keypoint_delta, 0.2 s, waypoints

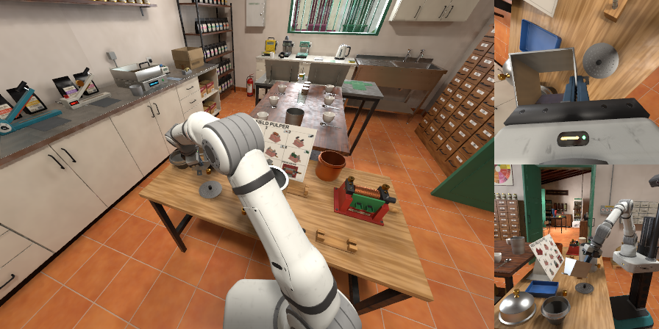R -223 531 611, 11 92 38, 23 35 -91, 3. Base. Camera 719, 0 66 75, 100 0 0

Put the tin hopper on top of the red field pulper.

R560473500500501498485499506 B500500500
